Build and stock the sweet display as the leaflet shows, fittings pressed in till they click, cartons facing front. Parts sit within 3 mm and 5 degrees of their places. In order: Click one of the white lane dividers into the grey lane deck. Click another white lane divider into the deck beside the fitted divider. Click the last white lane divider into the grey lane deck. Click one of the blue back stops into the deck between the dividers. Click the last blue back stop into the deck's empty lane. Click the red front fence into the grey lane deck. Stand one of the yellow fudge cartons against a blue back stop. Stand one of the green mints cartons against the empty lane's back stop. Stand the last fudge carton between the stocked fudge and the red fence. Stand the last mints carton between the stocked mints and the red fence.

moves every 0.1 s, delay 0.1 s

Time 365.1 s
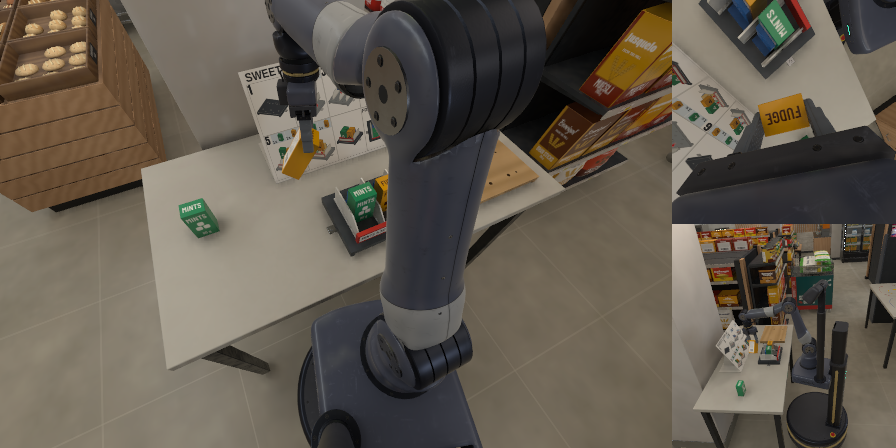C558 R491599360503598482499482402057e521526296 E491558

R550499487494530487500
R551499487494530485500
R551499487494530484500
R551499487495529484500
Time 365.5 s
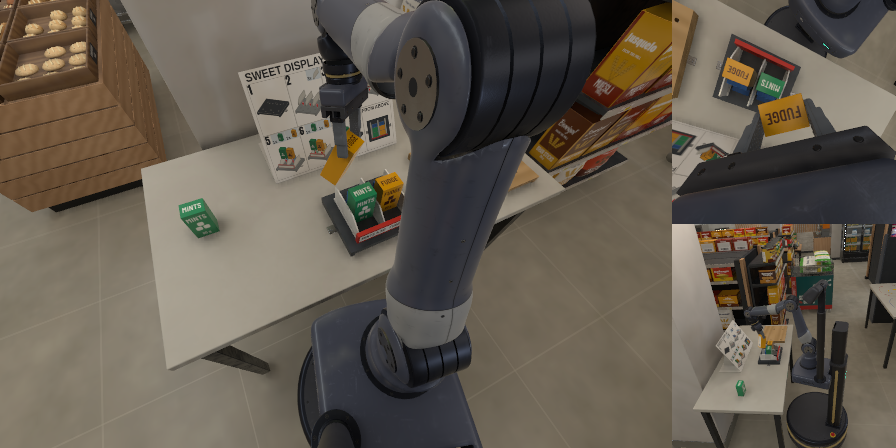C558 R512599355511594469452478415057e527524294 E491558

R551498487496528483500
R549499488497527482500
R544501489498524483500
R534509491498518487500
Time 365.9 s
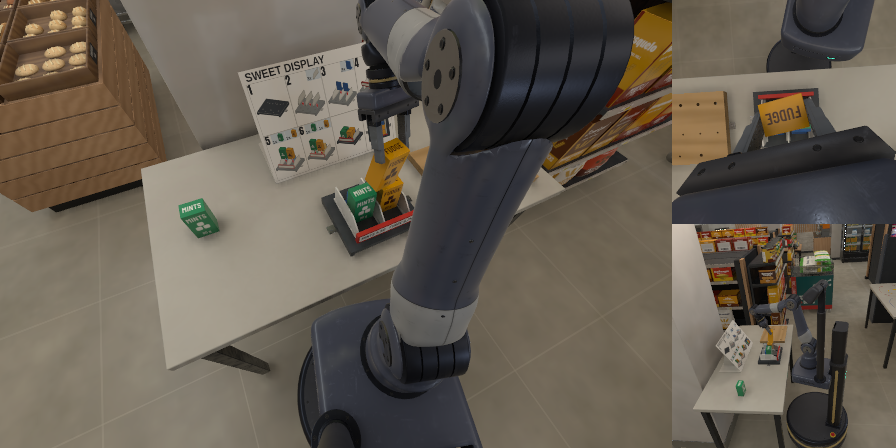C558 R533599349518589457417490444057e531524294 E491558

R523519494499512491500
R512531498499505495500
R504538499500501498500
R500539499
